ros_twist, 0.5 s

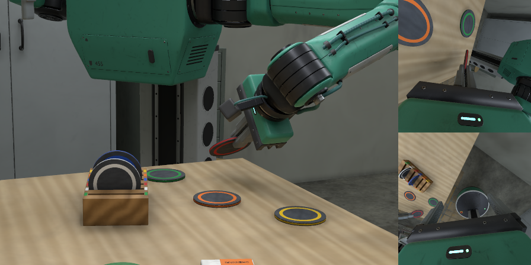R 577 28 282, 0 0 -100, 0 -100 0, 110. L 429 409 80, -48 -63 -61, -36 -49 79, 4. Camera 1436 836 322, -87 -44 -21, -45 89 2

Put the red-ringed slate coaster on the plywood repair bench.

right_twist: {linear: {x: 0.001, y: 0.000, z: 0.000}, angular: {x: 0.00, y: 0.00, z: 0.00}}
right_gripper: {position: 0.110}
left_twist: {linear: {x: -0.011, y: 0.003, z: -0.066}, angular: {x: -0.11, y: 0.08, z: 0.06}}
left_gripper: {position: 0.000}
